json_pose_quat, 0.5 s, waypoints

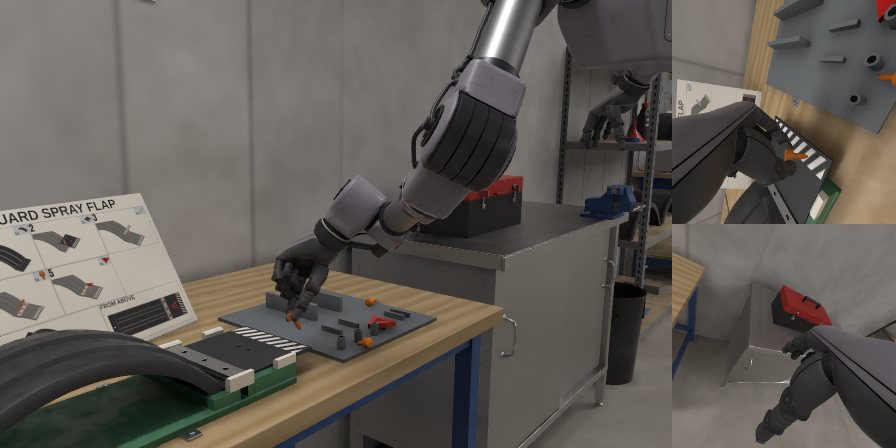R 428 -294 359, 0 0 -100, 100 0 0, 96, tips 15 -12 123, 26 105 124, 5 106 125, -16 106 122, -40 102 103. L 237 527 88, -29 46 -84, -95 -25 20, 4, tips 15 -34 124, 22 -61 125, 5 -45 63, -12 -43 55, -28 -40 51. Base. Camera -721 788 409, 93 -33 -17, -33 -94 0
{"right": {"position": [0.428, -0.294, 0.359], "rotation": [0.000, -0.707, -0.707, 0.000], "gripper": 0.096, "thumb": [0.015, -0.012, 0.123], "index": [0.026, 0.105, 0.124], "middle": [0.005, 0.106, 0.125], "ring": [-0.016, 0.106, 0.122], "little": [-0.040, 0.102, 0.103]}, "left": {"position": [0.237, 0.527, 0.088], "rotation": [0.088, -0.742, 0.608, 0.269], "gripper": 0.004, "thumb": [0.015, -0.034, 0.124], "index": [0.022, -0.061, 0.125], "middle": [0.005, -0.045, 0.063], "ring": [-0.012, -0.043, 0.055], "little": [-0.028, -0.040, 0.051]}, "base": [0.000, 0.000, 0.000]}

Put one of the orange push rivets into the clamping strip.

{"left": {"position": [0.216, 0.609, 0.092], "rotation": [0.144, -0.824, 0.447, 0.316], "gripper": 0.000, "thumb": [0.020, -0.052, 0.117], "index": [0.020, -0.043, 0.119], "little": [-0.027, -0.040, 0.051]}}
